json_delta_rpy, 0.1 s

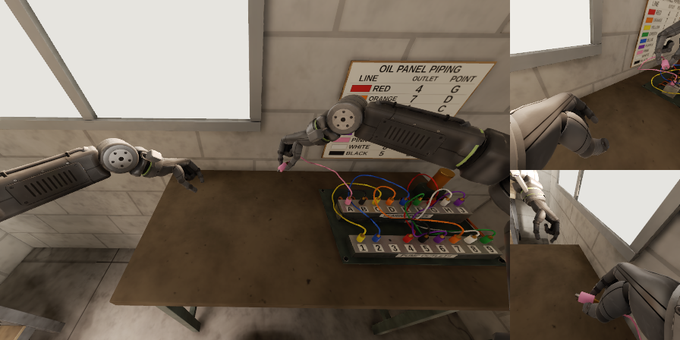R 535 -80 229, -19 22 -96, 79 61 -2, 5, tips 14 27 105, 13 52 106, 5 37 56, -8 35 50, -18 34 46. L 506 171 177, -24 -57 -79, -96 25 11, 17, tips 13 -19 105, 13 -60 105, 6 -36 62, -8 -34 55, -18 -32 50. Base. Head 0 42. Camera 138 6 566, 74 0 -67, 0 -100 0

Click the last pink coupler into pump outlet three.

{"right": {"grip": 0.00}, "base": {"forward": -3.7, "left": -26.5, "turn_left": 0.0}}
